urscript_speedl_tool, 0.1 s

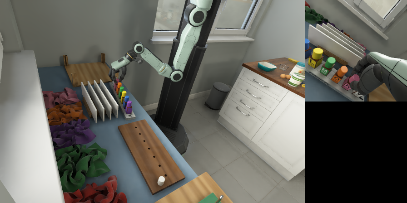R -140 613 1038, -4 100 -2, -91 -4 -42, 16, tips 19 37 148, 31 72 150, 8 73 149, -14 52 67. Base. Camera 709, 10 58 81, 99 -17 0

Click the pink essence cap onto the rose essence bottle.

speedl(in_tool([0.010, 0.003, -0.010, 0.00, 0.00, 0.00]), a=5)
rq_move(219)
set_thumb([0.000, 0.000, 0.000])
set_index([-0.011, 0.013, 0.002])
set_middle([0.000, 0.000, 0.000])
set_ring([0.000, 0.000, 0.000])
set_base([0.000, 0.000, 0.00])
